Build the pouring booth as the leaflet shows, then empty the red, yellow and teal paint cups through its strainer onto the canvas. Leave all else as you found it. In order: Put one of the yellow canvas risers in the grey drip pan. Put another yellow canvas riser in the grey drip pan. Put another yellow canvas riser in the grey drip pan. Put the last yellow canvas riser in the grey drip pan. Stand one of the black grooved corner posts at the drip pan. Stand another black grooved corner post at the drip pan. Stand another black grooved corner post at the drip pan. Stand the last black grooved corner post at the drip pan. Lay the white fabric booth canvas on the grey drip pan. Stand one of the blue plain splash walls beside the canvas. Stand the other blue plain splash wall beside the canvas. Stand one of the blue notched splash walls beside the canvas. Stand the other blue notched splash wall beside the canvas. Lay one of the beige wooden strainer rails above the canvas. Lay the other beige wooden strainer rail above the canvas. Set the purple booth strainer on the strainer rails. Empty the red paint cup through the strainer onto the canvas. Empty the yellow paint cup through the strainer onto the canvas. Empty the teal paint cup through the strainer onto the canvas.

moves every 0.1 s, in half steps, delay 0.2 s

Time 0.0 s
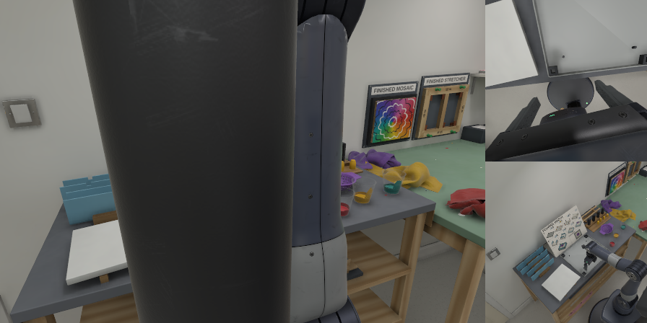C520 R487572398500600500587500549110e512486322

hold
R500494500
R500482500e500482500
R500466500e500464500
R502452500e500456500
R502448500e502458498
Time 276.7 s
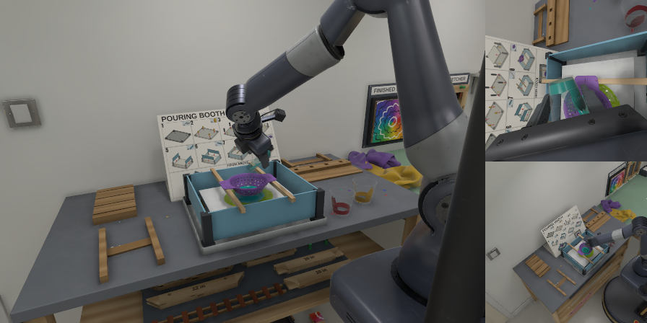C520 R509570450516579559556542429058e555473377

R511512504478500531500
R511510504478500531500
R519508510478500533500
R530508518480504533500
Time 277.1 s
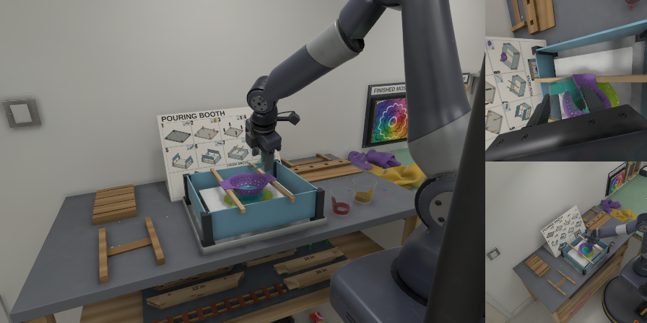C520 R511573451496589545546541421058e563470377

R553502530485508534500
R574498540489512533500
R586496548490514533500
R590498549490514533500
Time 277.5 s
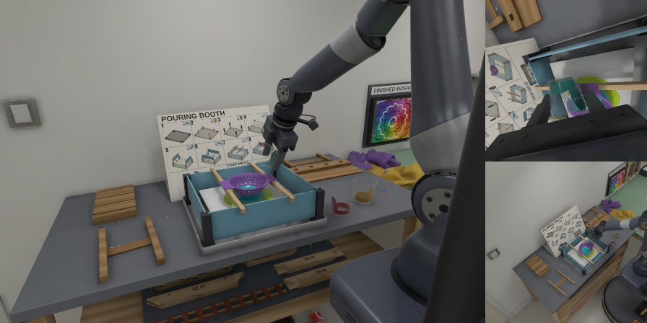C520 R520574456475591534532541414058e570469379

R593498546489514533500
R592498540489514533500
R595496535490516533500
R598494529490516533500
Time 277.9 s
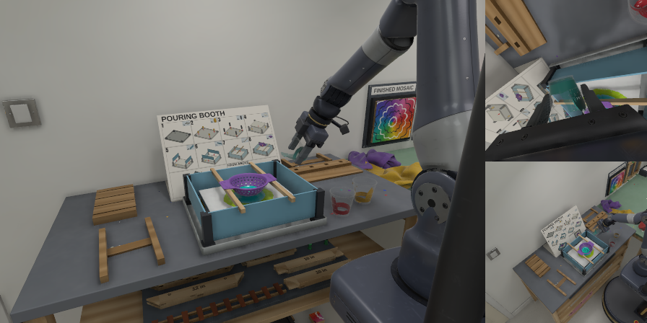C520 R540574466457585530512539408058e579469384

R599496524490514533500
R600498520490514533500
R601506516490514533500
R602514509490514531500
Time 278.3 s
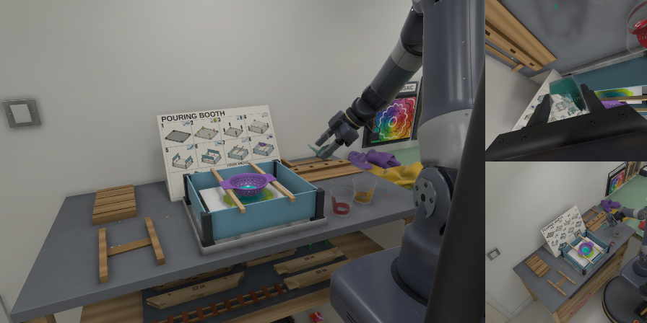C520 R562573472440574530492532406058e589472391

R601526503490514531500
R598534500492514528500
R593544495491512526500
R590550491491512526500
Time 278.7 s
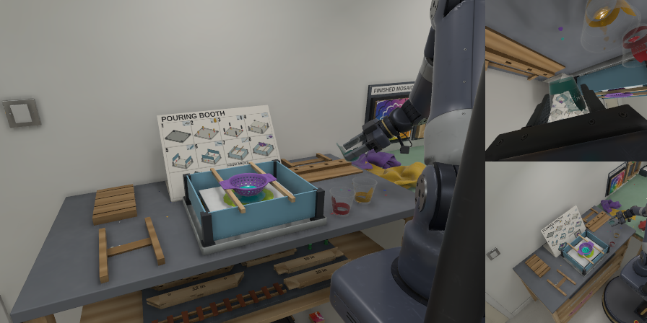C520 R584577474427560533475521405058e603478401

R590552489491512526500
R588552490491512524500
R581552489492510522500
R570550492494508520500
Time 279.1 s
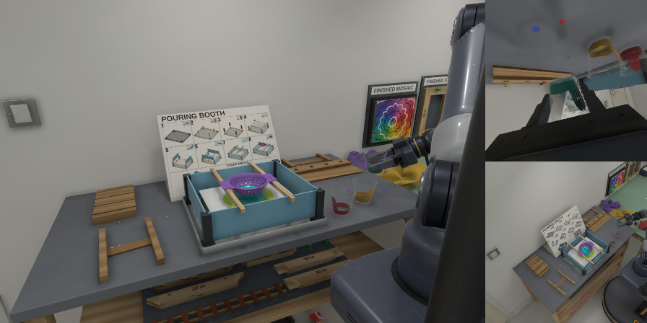C520 R604587472419547536464509407058e620490409

R546542495497506513500
R524538497497504507500
R508536498
R502534498
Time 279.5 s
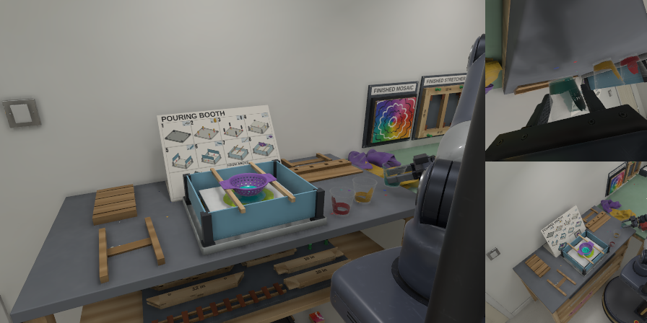C520 R617598471416538539458500409058e635503413

R500520498
R500504500
R500500500500500500497
R500500500500500500497
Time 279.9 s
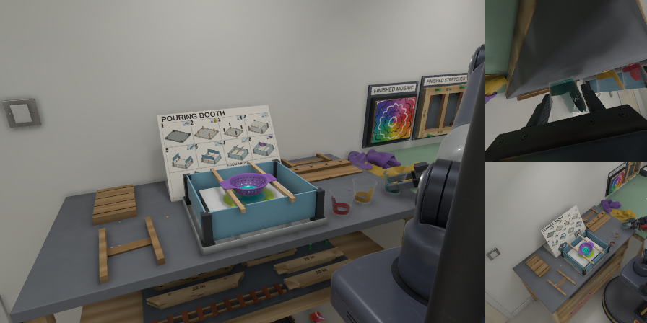C520 R617603471416537539458500409058e638509415

hold
hold
hold
hold
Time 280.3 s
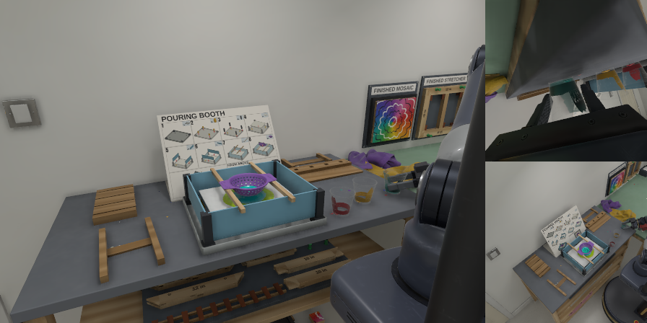C520 R618603471416537539458500409058e638509416

hold
R498500498500500498522
hold
hold
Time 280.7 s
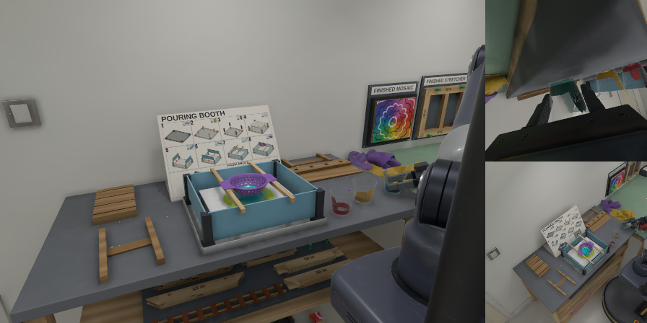C520 R618603471416537539458500409058e638509415

hold
hold
hold
R502494498
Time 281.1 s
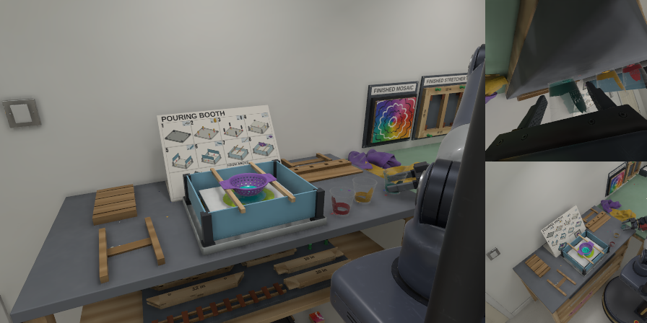C520 R617603471416538539458500409080e637509415

R511476494
R522456489500500500530
R527440482
R530430475
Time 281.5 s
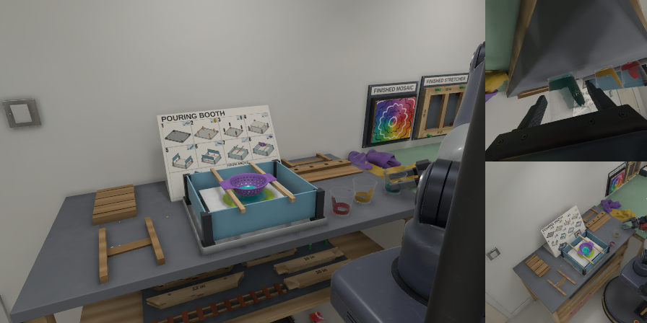C520 R619600470416538539457500409080e637507414

R528424466
R522418457
R518416449
R516420450
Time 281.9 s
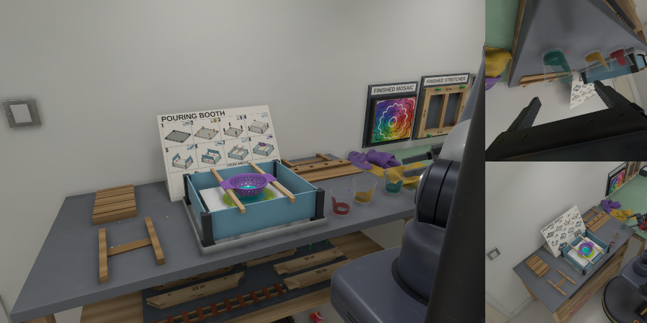C520 R625585464416538539457500410109e636498406

R512436461
R508456472
R503478485
hold
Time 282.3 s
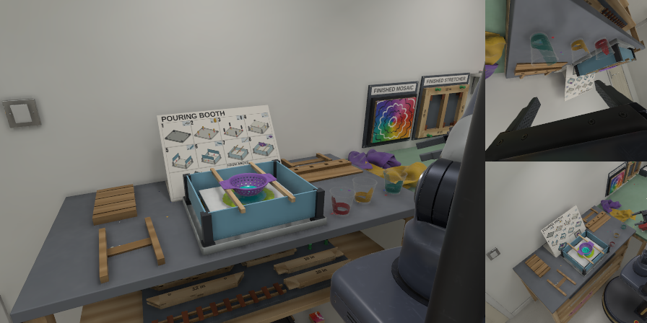C520 R629569455416538539457500410110e632487395

hold
hold
R500500500
hold
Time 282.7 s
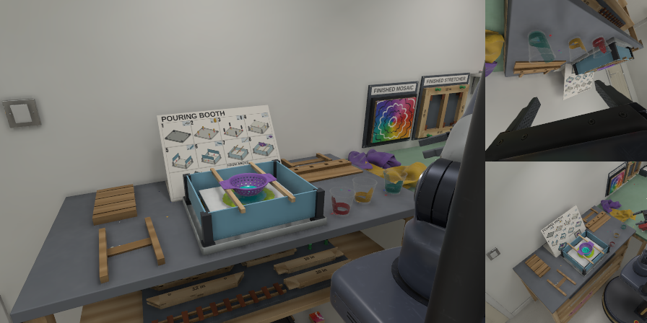C520 R629568454416538539458500409110e632486393

hold
hold
hold
hold
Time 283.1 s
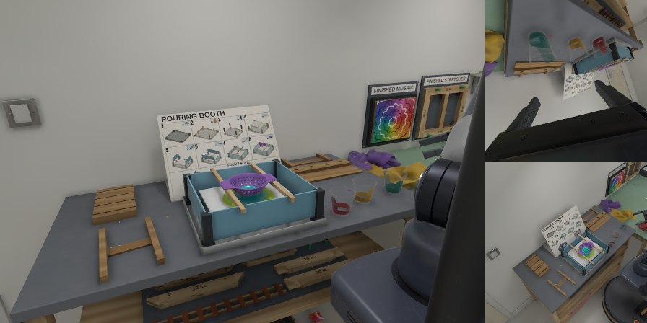C520 R629568454416538539458500409110e632486393

hold
hold
hold
hold
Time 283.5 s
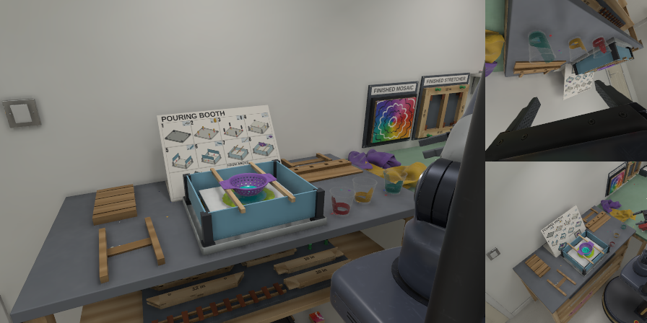C520 R629568454416538539458500409110e632486393

hold
hold
hold
hold
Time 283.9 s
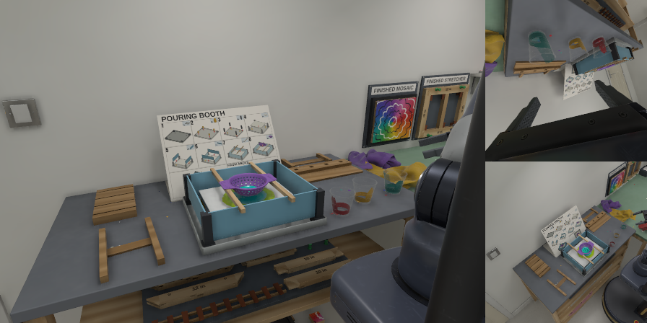C520 R629568454416538539458500409110e632486393

done
